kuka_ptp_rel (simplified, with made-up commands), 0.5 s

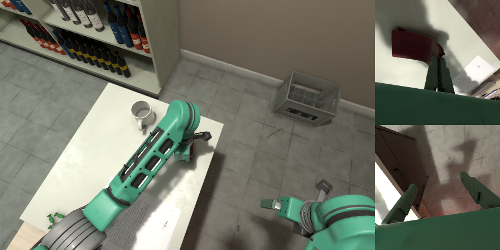R joints 3 -43 57 104 109 161 106, 316 -253 968, 0 0 -100, 0 -100 0, 104. L joints -17 -20 57 63 131 147 69, 367 85 869, -27 -9 -96, -91 -31 28, 4. Torso joints 354. Base. Head 22 69. Camera 252 21 1551, 34 14 -93, 38 -93 0

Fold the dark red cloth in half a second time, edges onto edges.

L: PTP_REL {A1 6.24, A2 23.17, A3 1.85, A4 -38.31, A5 -5.66, A6 15.57, A7 -19.15}
L: GRIP(0.0)
